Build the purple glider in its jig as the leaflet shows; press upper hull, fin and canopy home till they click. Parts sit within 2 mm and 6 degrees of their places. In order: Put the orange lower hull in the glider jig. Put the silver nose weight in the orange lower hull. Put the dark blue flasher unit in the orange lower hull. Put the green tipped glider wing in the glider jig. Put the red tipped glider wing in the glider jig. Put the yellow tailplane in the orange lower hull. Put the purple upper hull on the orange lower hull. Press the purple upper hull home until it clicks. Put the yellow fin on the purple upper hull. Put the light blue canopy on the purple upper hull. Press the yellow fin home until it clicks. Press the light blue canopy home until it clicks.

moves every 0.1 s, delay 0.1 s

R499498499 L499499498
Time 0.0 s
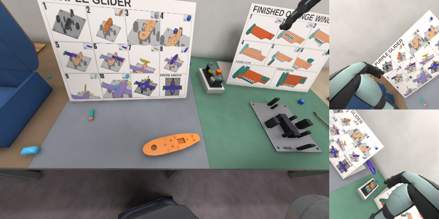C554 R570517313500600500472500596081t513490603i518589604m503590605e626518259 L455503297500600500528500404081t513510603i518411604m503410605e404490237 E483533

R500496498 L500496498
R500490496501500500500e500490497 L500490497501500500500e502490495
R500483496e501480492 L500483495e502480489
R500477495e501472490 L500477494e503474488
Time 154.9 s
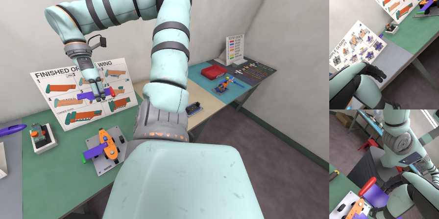C546 R452569329501600499553498415040t513511604i517563605m503564605e503506348 L402614194500600499566499425059t512496604i518425606m503425606e445551110 E414546

B473477488
B478482491
B483486493
B488490495
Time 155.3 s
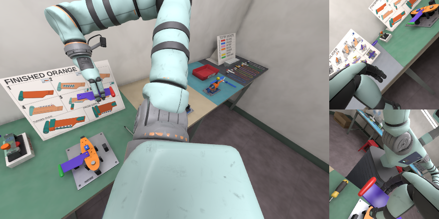C546 R452569329501600499553498415040t513511604i517563605m503564605e504506348 L402614194500600499566499425059t512496604i518425606m503425606e446551110 E414546

B494495497
hold
hold
hold
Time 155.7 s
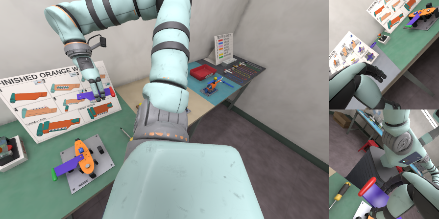C546 R452569329501600499553499415040t513511604i517563605m503564605e506506350 L402614194500600499566499425059t512496604i518425606m503425606e447551112 E414546

hold
hold
hold
hold
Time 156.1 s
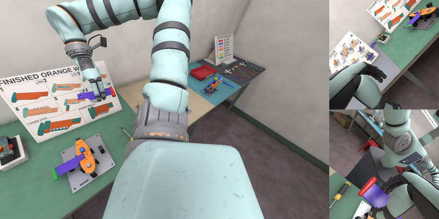C546 R453568329501600499553499415040t513511604i517563605m503564605e507505350 L403614195500600500566500425059t512496604i518425606m503425606e448551112 E414546

hold
E501500
E516500
E544500
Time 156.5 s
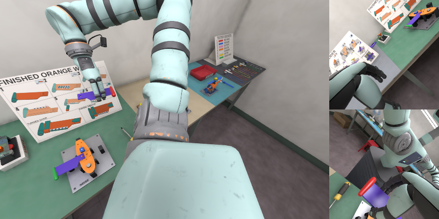C546 R453569329501600499553498415040t513511604i517563605m503564605e507506350 L403614195500600500566499425059t512496604i518425606m503425606e447551112 E414546

E578500
E605500
E616500
E609500
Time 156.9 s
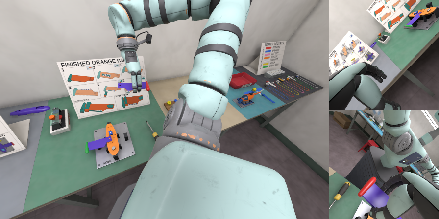C548 R488568340501600499522499402040t513511604i517563605m503564605e546505341 L396613230500600499537499407059t512496604i518425606m503425606e411551137 E434546

E584500
E550500
hold
hold
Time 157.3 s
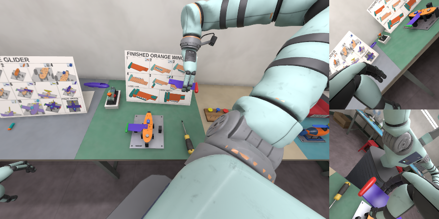C550 R526567337500600498487499401040t513511604i517563605m503564605e581504319 L402613266500600499503499400059t512496604i518425606m503425606e384550173 E454546

hold
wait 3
R501499499
R502504500
R503514502499500500500e506517512
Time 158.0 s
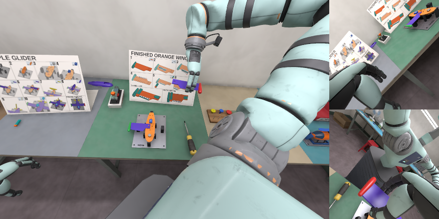C550 R528567337500600499485499401040t513511604i517563605m503564605e582504318 L403613267500600499501499400059t512496604i518425606m503425606e383550175 E454546

R502527505e510532521
R499540506498498499500e509544528
R493551503498496499500e504554532
R485557498498495499500e497561533
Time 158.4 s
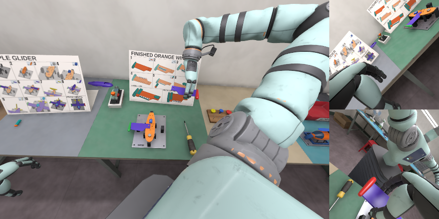C550 R528579339501600496487496401040t513511604i517563605m503564605e585517326 L403613267500600500501500400059t512496604i518425606m503425606e383550176 E454546

R476557492499493499500e489563531
R469553486501492500500e479559528
R467545482502491501500e474552522
R470534482503492501500e474541516
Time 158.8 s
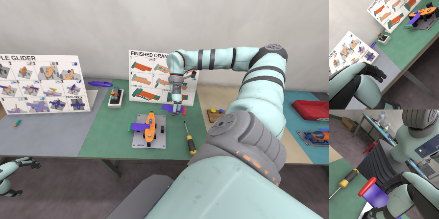C550 R518605336503600494497494400040t513511604i517563605m503564605e580544339 L403613267500600499501499400059t512496604i518425606m503425606e383550175 E454546

R477522485502494501500e481527510
R488510491501497501500
R497502496
hold
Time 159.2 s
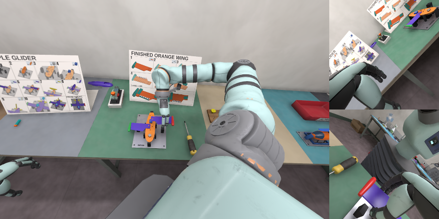C550 R508616330503600497506497400040t513511604i517563605m503564605e572556344 L403613267500600499501499400059t512496604i518425606m503425606e383550175 E454546

hold
hold
hold
R500504500
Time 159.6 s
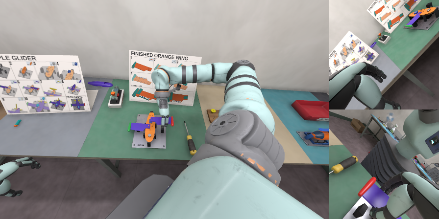C550 R508616330502600497506497400040t513511604i517563605m503564605e572556344 L403613267500600499501499400059t512496604i518425606m503425606e383550175 E454546

R500510499
R501512499501500500500
R501512499
R500511499
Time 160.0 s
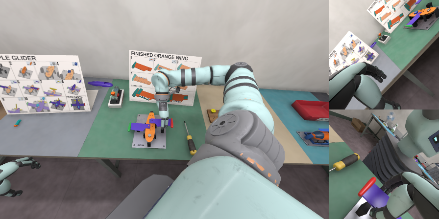C550 R508621331502600497506497400040t513511604i517563605m503564605e572558344 L403613267500600499501499400059t512496604i518425606m503425606e383550175 E454546

R500511499
R500511499
R501512499501500501500
R501511499
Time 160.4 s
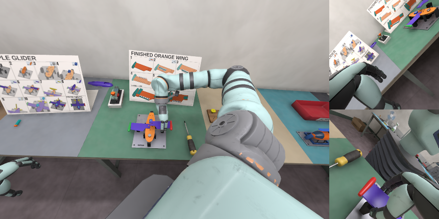C550 R508627330502600498506497400040t513511604i517563605m503564605e571562344 L403613267500600499501499400059t512496604i518425606m503425606e383550175 E454546

R500509499
R500505499
hold
hold
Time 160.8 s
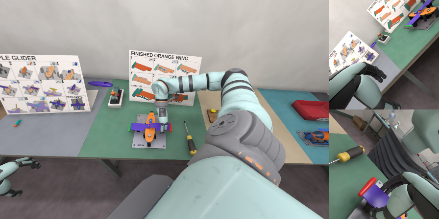C550 R508631331501600498506498400040t513511604i517563605m503564605e570564344 L403613267500600499501499400059t512496604i518425606m503425606e383550175 E454546

hold
R501500499
R501502499500500499500
R500503500
R500504500
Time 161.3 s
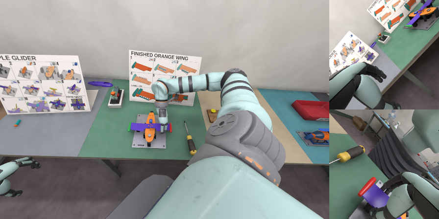C550 R508632331502600498506498400040t513511604i517563605m503564605e570564344 L403613267500600499501499400059t512496604i518425606m503425606e383550175 E454546

R501504499
R501502499
hold
R500499499
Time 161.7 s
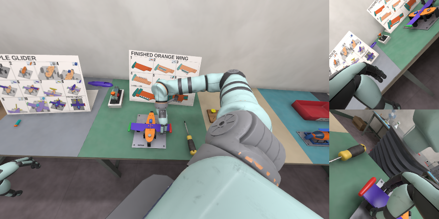C550 R508633331502600498506498400039t513511604i517563605m503564605e570565344 L403613267500600500501500400059t512496604i518425606m503425606e383550175 E454546

hold
Rt500508499i500495499
Rt500503500i500498500m500499500
Rt500499500i500501500m500501500
Rt500499500
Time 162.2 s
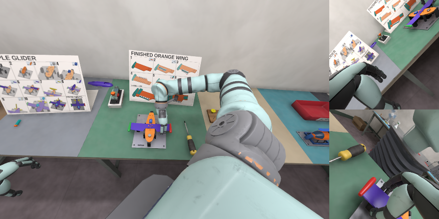C550 R508633331502600498506498400040t513511604i518563605m503565605e570566344 L403613267500600499501499400059t512496604i518425606m503425606e383550175 E454546

Rt500498500i500502500m500502500
Rt500498500i500503500m500503500
Rt500495500i500506500m500506500
Rt500497500i500506500
Rt500499500i500505500
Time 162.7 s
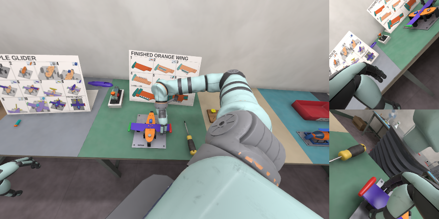C550 R508633331502600498506498400047t513508604i518567605m503568605e570566344 L403613267500600499501499400059t512496604i518425606m503425606e383550175 E454546

hold
R501498499
R501491499
R500482499
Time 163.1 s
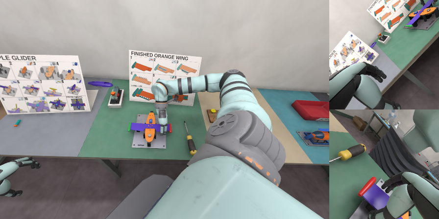C550 R508633331502600498506498400052t513507604i518571605m503571605e570566344 L403613267500600499501499400059t512496604i518425606m503425606e383550175 E454546

R500477499
R500475499
R501475499
R501476499
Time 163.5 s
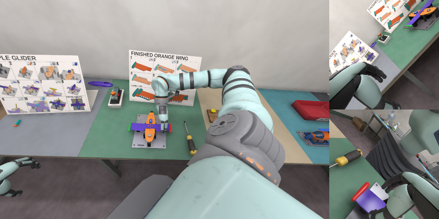C550 R508625331502600499506498400052t513507604i518571605m503572605e571561344 L403613267500600499501499400059t512496604i518425606m503425606e383550175 E454546

R500478499
R500481499
R501488499
hold
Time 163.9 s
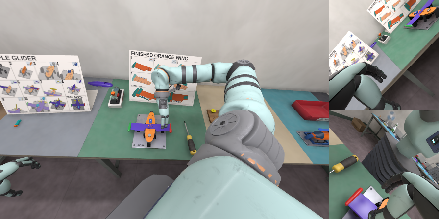C550 R508616331502600498506498400052t513507604i518571605m503572605e572556344 L403613267500600499501499400059t512496604i518425606m503425606e383550175 E454546

hold
hold
R500499499
R496498497499501502500
R490497494497501506500
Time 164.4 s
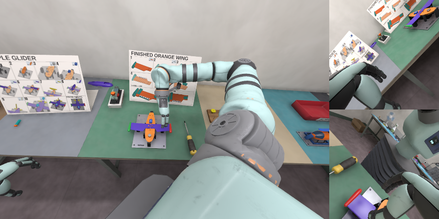C550 R508615331502600498506498400052t513507604i518571605m503572605e572555344 L403613267500600499501499400059t512496604i518425606m503425606e383550175 E454546

R482495490496501511500e498503501
R474492486494502516500e497503501
R466488483492504519500e497506501
R459482481490506523500e496508501
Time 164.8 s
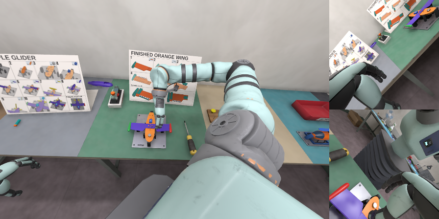C550 R500613326487599492505492400052t513507604i518571605m503572605e571556344 L403613267500600499501499400059t512496604i518425606m503425606e383550175 E454546

R453476480488509526500e494507502
R449468481487513528500e495508501
R446460485485517529500e495510501
R446453491483521528500e494510501
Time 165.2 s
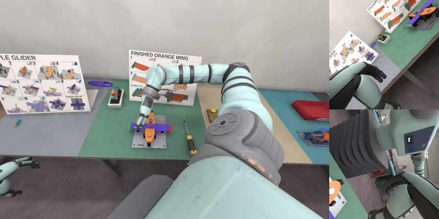C550 R478603318451585480497476403052t513507604i518571605m503572605e569559345 L403613267500600499501499400059t512496604i518425606m503425606e383550175 E454546

R448449500481526526500e492510501
R452449510479530522500e493512500
R458454521478533517500e493515500
R465463529478534511500e492516500
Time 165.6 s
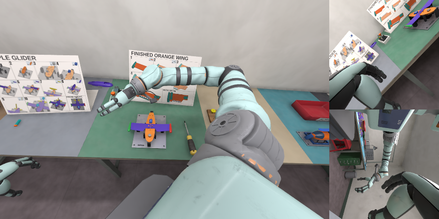C550 R454581318418556485477446419052t513507604i518571605m503572605e566563346 L403613267500600499501499400059t512496604i518425606m503425606e383550175 E454546

R473476533477534503500e492516500
R481490535477534496500e492515499
R490506531478531489500e492516498
R498519523479527483500e491515498
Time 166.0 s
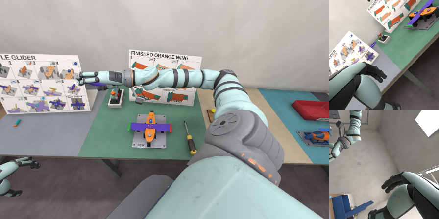C550 R441570333415551511449423461052t513507604i518571605m503572605e563568346 L403613267500600499501499400059t512496604i518425606m503425606e383550175 E454546

R505529514481522478500e491514499
R511533504483517475500e491512499
R516534495485511474500e491510499
R520532488488506474500e492509499
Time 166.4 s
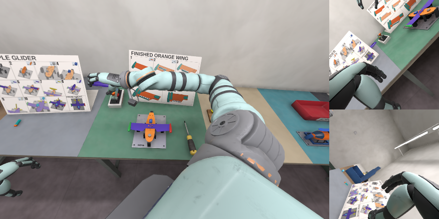C550 R443583340441579517420440504052t513507604i518571605m503572605e559574345 L403613267500600499501499400059t512496604i518425606m503425606e383550175 E454546

R523529484490502474500e492509499
R524523482492499476500e492507499
R523518482495497479500e493504500
R521514483496495482500e493503500
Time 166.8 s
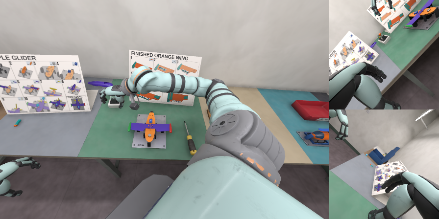C550 R454597333475597506404475514052t513507604i518571605m503572605e557578344 L403613267500600500501500400059t512496604i518425606m503425606e383550175 E454546

R518509486497495485500e494503500
R513505490498496489500e495502500
R509502494499497493500e496501500
R505500497
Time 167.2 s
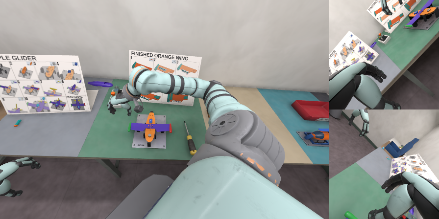C550 R462602328497600501400497508052t513507604i518571605m503572605e555579344 L403613267500600500501500400059t512496604i518425606m503425606e383550175 E454546

hold
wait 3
Lt500501500i500498499
Lt500509500i500489497m500494499
Lt500522495i500476492m500481495
